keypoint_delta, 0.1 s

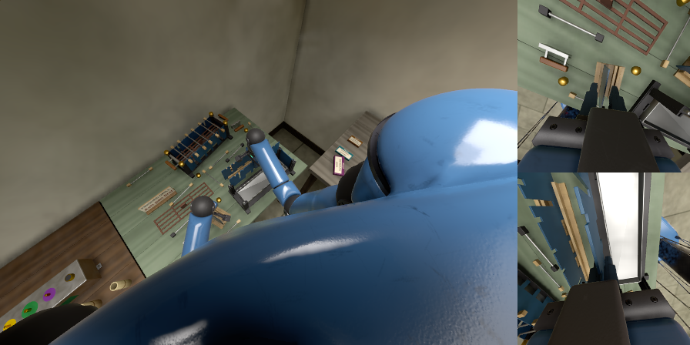R -15 787 425, -1 100 -1, 66 0 -75, 7. L -230 796 171, -18 98 10, 48 0 88, 24. Base. Camera 930, 0 90 43, 100 0 0

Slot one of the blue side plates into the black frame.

R500524500505500494495500505 L500526499500499501500499501 B500500500
